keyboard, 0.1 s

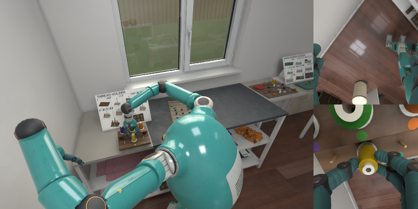R -218 803 817, 3 100 -2, 99 -3 10, 21, tips 0 -18 146, 12 20 146, -12 20 147. L -383 533 340, 0 100 0, 60 0 80, 126, tips 0 75 145, 12 -74 147, -12 -74 147. Base. Camera 892, -3 56 83, 100 6 0

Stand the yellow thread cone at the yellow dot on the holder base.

R> f3 x15
